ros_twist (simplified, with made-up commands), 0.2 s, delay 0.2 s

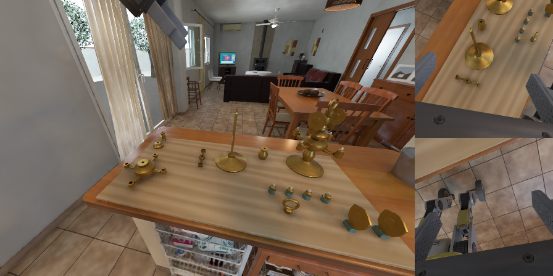R 340 -300 217, 0 0 -100, 0 -100 0, 110. L 461 219 463, 43 -52 -74, -88 -42 -22, 110. Base. Head 20 31. Camera 124 32 428, 80 30 -52, 35 -94 0

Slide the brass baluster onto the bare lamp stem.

right_twist: {linear: {x: 0.000, y: 0.000, z: 0.000}, angular: {x: 0.00, y: 0.00, z: 0.00}}
right_gripper: {position: 0.110}
left_twist: {linear: {x: 0.044, y: 0.050, z: 0.004}, angular: {x: -0.39, y: 0.11, z: 0.49}}
left_gripper: {position: 0.110}
cmd_vel: {linear: {x: 0.000, y: 0.000}, angular: {z: 0.00}}
head: {pan: 0.00, tilt: 0.00}
